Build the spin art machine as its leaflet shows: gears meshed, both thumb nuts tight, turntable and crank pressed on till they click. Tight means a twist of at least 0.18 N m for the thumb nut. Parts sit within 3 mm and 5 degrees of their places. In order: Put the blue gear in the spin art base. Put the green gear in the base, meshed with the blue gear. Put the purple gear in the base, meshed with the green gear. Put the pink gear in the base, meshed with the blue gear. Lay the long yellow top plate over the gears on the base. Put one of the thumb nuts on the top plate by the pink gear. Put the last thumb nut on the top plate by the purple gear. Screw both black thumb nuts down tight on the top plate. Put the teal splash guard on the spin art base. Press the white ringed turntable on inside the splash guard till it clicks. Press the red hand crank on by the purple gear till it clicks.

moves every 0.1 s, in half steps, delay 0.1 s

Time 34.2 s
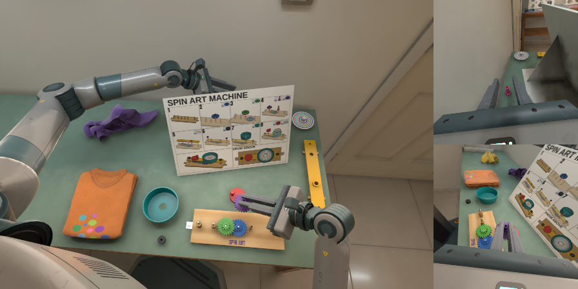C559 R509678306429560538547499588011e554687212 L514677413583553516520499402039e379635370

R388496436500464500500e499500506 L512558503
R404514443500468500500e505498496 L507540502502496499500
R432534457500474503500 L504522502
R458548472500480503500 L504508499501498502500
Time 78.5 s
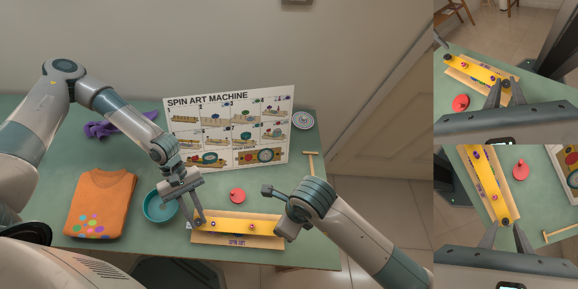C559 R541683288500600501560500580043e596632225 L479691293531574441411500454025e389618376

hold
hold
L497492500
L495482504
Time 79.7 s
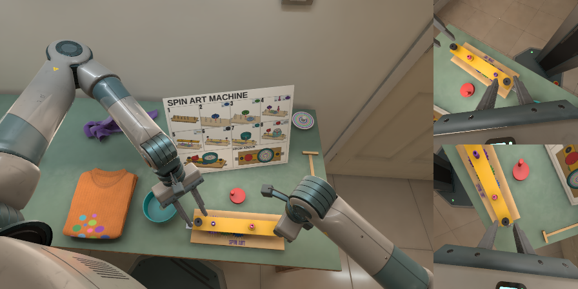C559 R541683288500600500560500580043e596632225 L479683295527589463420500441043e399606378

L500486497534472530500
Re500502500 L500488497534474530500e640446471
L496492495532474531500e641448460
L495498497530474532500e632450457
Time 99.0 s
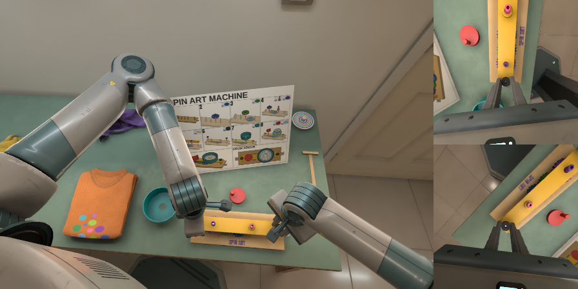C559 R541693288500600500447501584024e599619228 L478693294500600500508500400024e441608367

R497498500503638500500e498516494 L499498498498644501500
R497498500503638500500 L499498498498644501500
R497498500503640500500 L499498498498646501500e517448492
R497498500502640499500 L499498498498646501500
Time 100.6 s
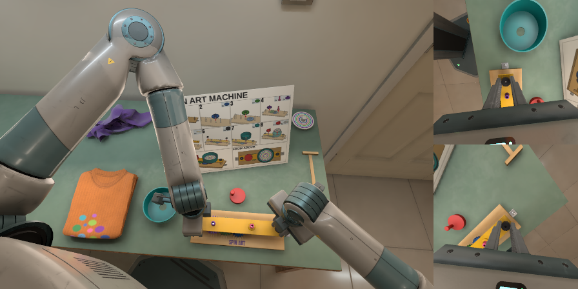C559 R541693288500600500546500411024e595634224 L478693294500600500512500599024e454576358

R500496500502638499500 L497498500500644500500
R500496500502632499500e492522499 L497498500500638500500e529448459
R500496500502596499500 L497498500500600500500
hold
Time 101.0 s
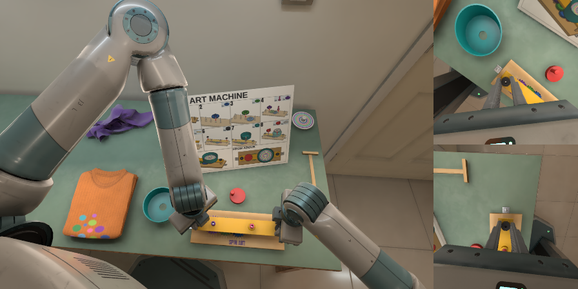C559 R541693288500600500471500404024e594639224 L478693294500600499580500561024e458567352

L497498500502522499500
hold
R499496498499502498500
hold
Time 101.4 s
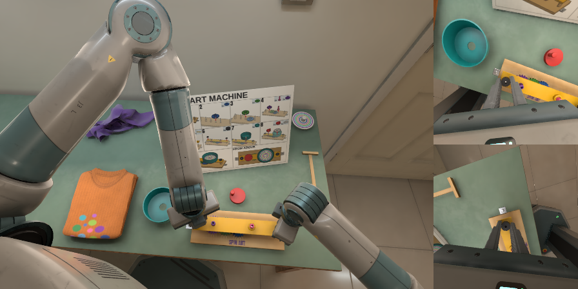C559 R541693288500600500449500414024e593640224 L478693294500600500592500539024e460564350

hold
hold
R499496498499498498514 L497498500500500500515
R499496498500498500511 L497498500500500500511
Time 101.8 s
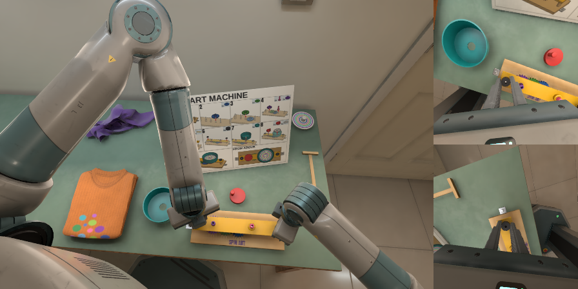C559 R541693288500600500449500414024e593640224 L478693294500600500592500539024e460564349

hold
R497498500500500500500
R497500500499492498500 L499498498502492499500
R497500500499480498500 L497500500502478499500
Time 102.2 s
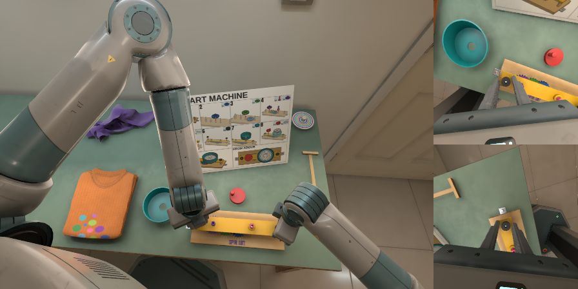C559 R541693288500600500449500414035e593640223 L478693294500600500592500539035e460564349

R497500500500452500500 L497500500500450500500
R499500498500416500500 L497500500500414500500
R499498498500388500500 L497500500500384500500e476544534
R497498500500372500500 L499498498500368500500
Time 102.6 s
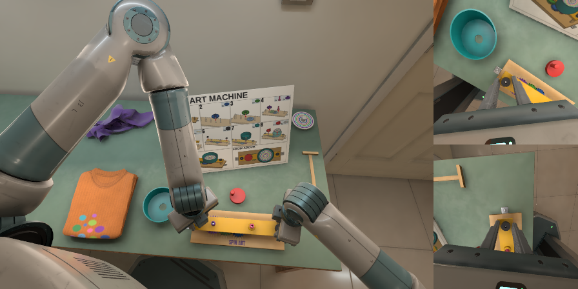C559 R541693288500600500477500403035e594639224 L478693294500600500576500565035e459567352

R497498500500366500500 L497500500500362500500
R497498500500364500500 L499498498500360500500e472552532
R497498500500364500500e511472504 L497500500500358500500
R499496498500364500500 L497500500502358499500
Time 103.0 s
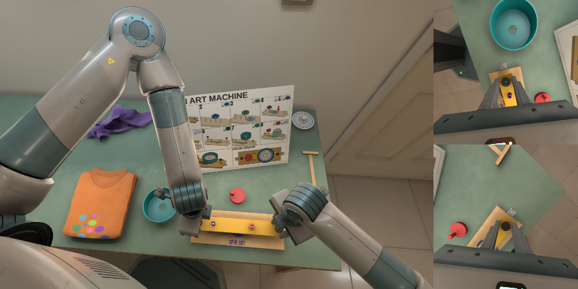C559 R541693288500600500541500409035e595635224 L478693294500600500519500598035e454575358

R499496498500364500500 L499500498502358499500e475550527
R497498500500364500500 L497498500500360500500
R497498500500364500500 L499498498500360500500e476548521
R497498500500364500500 L497498500500360500500
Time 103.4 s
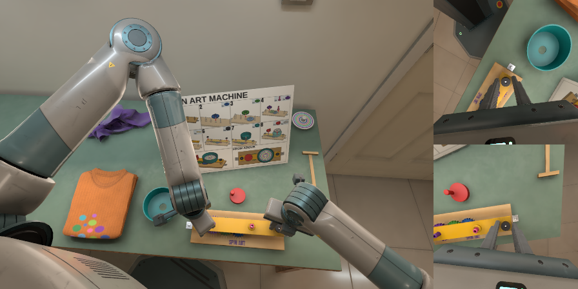C559 R541693288500600500596500471035e597631225 L478693294500600500435500576035e450584362

R499498498500364500500 L497500500502358499500e480548516
R497498500500364500500 L497500500502358499500
R497498500500364500500e508472507 L497500500502358499500
R497498500500364500500 L499498498500360500500
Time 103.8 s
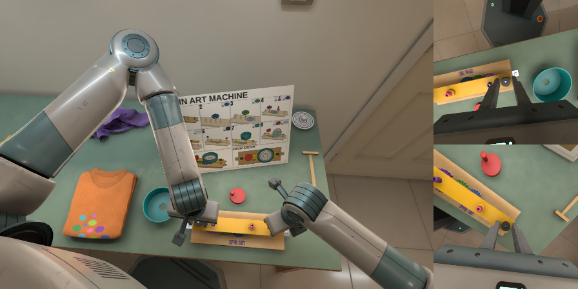C559 R541693288500600500589500546035e598627226 L478693294500600500400500507035e447592364

R497498500500364500500 L499498498499360498500e477548510
R499498498499364498500 L499498498500360500500
R499498498499364498500 L497500500502358499500
R497496500500364500500 L497500500502358499500e479548509
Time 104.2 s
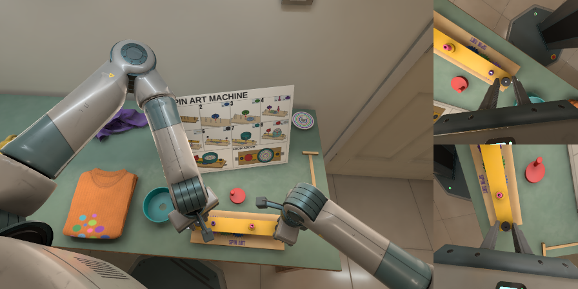C559 R541693288500600500533500595035e599623227 L478693294499600500425499434035e444600366

R497498500500364500500 L497500500502358499500
R497498500500364500500 L497498500502358499500
R497498500499364498500e503476510 L499498498500360500500e480550503
R499498498499364498500 L499498498502360499500
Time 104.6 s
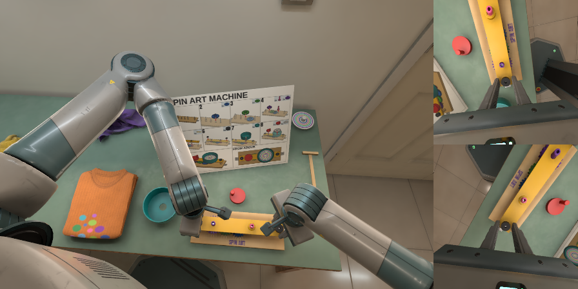C559 R541693288500600500458500591035e599620227 L478693294500600500495500400035e441608367

R498496501499364498500 L497500500502360499500e483546501
R497498500500364500500 L497500500502358499500
R499498498500364500500 L497498500500358500500
R499498498500364500500 L497498500500358500500e482550496
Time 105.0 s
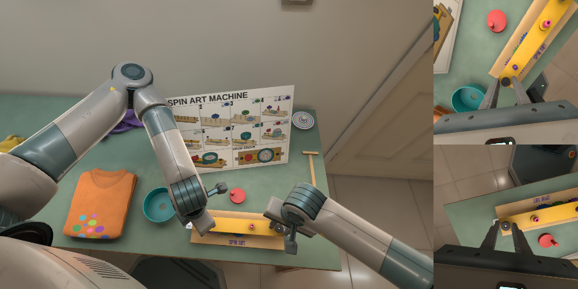C559 R541693288500600500407500537035e600616228 L478693294500600500567500426035e438616367

R497498500499364498500 L497500500500358500500
R497496500499364498500e500474516 L499500498502360499500
R497498500499386498500 L499500498502384499500
R497498500500426500500 L499498498502426499500
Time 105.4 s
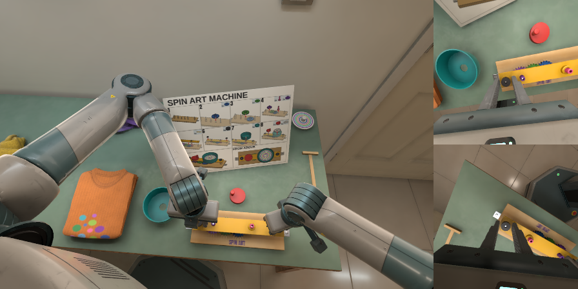C559 R541693288500600500407500462035e600613229 L478693294500600500600500496035e435625367

R499498498 L497498500500464500500
hold
R499498498500498500465 L497500500500498500465
R497498500
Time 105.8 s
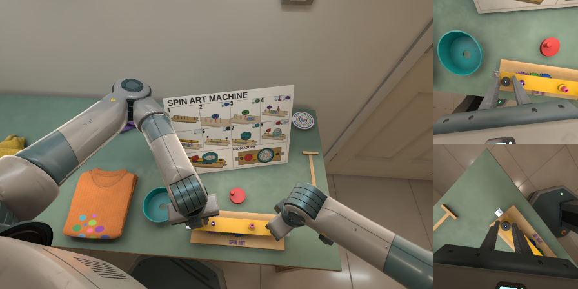C559 R541693288500600500419500442035e600611230 L478693294500600500598500519035e434628366

hold
L497498500500500500500
R497498500500524500500 L497498500500524500500
R497498500500566500500 L497498500500566500500e506468508
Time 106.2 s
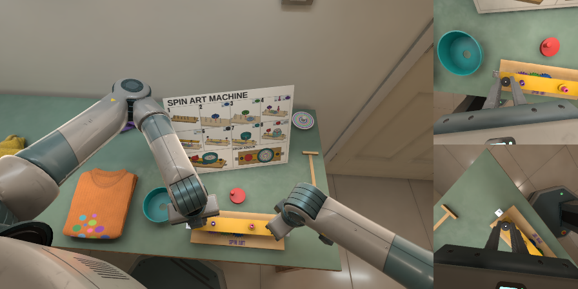C559 R541693288500600500418500442024e600611230 L478693294500600500598500519025e434628366

R497498500500604500500 L497498500500608500500
R497498500500628500500 L497498500500632500500
R497498500500636500500 L497498500500642500500e515448506
R497498500500638500500 L497498500500644500500
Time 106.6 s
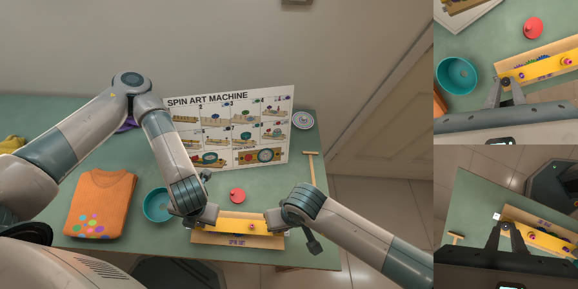C559 R541693288500600500400500494024e600614229 L478693294500600500593500463025e435623367

R497498500500638500500e498518497 L497498500500644500500e517444505
R497498500500638500500 L497498500500644500500
R497498500500640500500 L497498500500644500500e515444503
R497498500500640500500 L497498500500644500500
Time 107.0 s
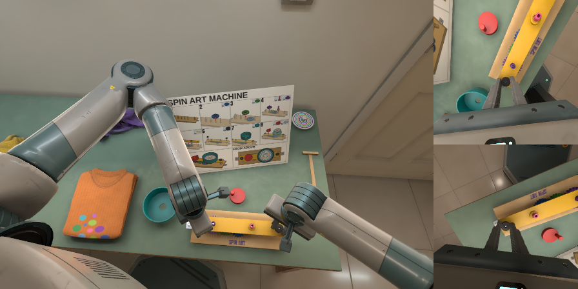C559 R541693288500600500424500565024e600617228 L478693294500600500537500407025e438614367

R497498500502640499500 L497498500500644500500e516444500
R497498500502640499500 L497498500500644500500
R497498500502640499500 L497498500500644500500
R497498500502638499500e498518494 L497498500500644500500e518448494
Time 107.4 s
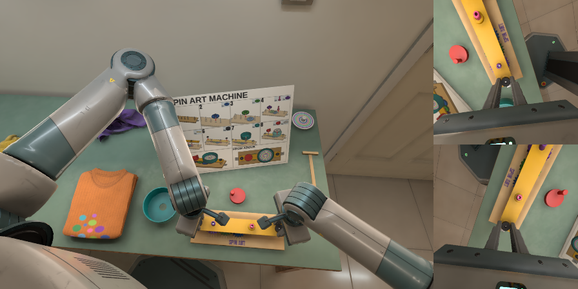C559 R541693288500600500493500600024e599621228 L478693294500600500459500409025e441606367

R497498500503638500500 L497498500500644500500
R497498500503638500500 L499498498500644500500
R497498500502640499500 L497498500500644500500e518446491
R497498500502640499500 L497498500500644500500
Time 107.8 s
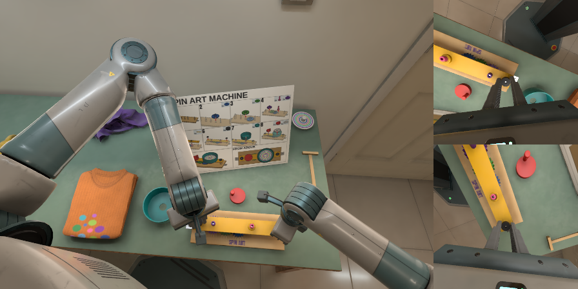C559 R541693288500600499565500576024e598624227 L478694294500600500406500467025e444598366

R497498500502640499500 L497498500500644500500
R497498500502640499500e496522495 L497498500500644500500e520448484
R497498500502640499500 L497498500500646500500
R497498500502640499500 L497498500500646500500
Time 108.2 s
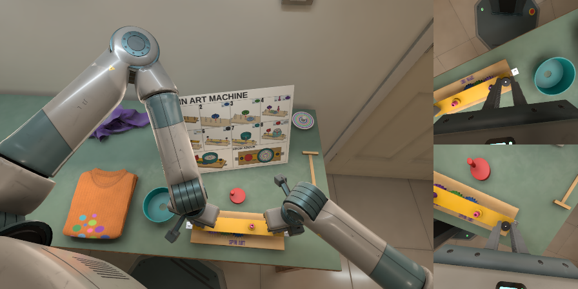C559 R541693288500600499600500508024e597628226 L478694294500600500411500546025e448590364

R497498500502638499500 L497498500500644500500e523450477
R497496500502638499500 L497498500500644500500
R497496500502638499500 L497498500500644500500
R497496500502640499500e493522498 L497498500500644500500e526446472
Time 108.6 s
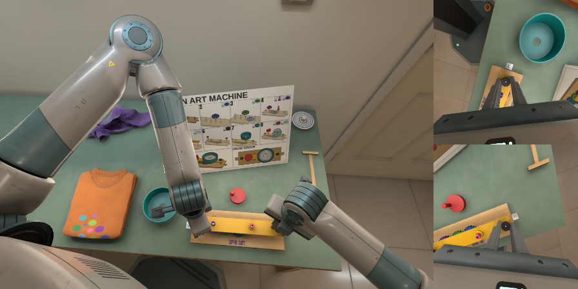C559 R541693288500600500582500443024e596632225 L478694294500600500462500593025e451581361

R497496500502640499500 L497498500500644500500
R497496500502640499500 L497498500500644500500
R497496500500640500500 L497498500500644500500e529446462
R497496500500640500500 L497498500500644500500
